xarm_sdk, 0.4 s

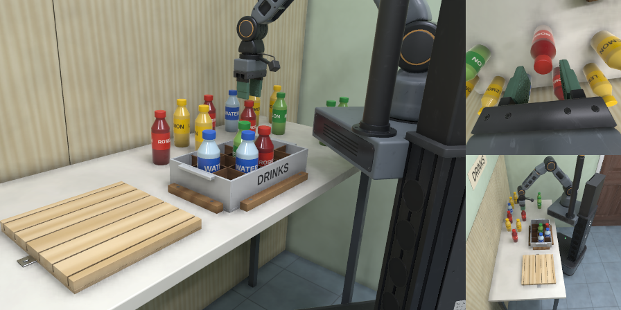R 384 321 168, 0 0 -100, -61 79 0, 48. Base. Camera -778 630 388, 92 -21 -33, -21 -98 4
arm.set_servo_cartesian([383.9, 320.7, 167.6, -179.9, 0.0, -142.6])
arm.set_gripper_position(434)
base.move(0.0, 0.0, 0.0)

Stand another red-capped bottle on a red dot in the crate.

arm.set_servo_cartesian([383.9, 320.8, 143.2, -179.9, 0.5, -142.6])
arm.set_gripper_position(380)
base.move(0.2, 0.0, 0.0)
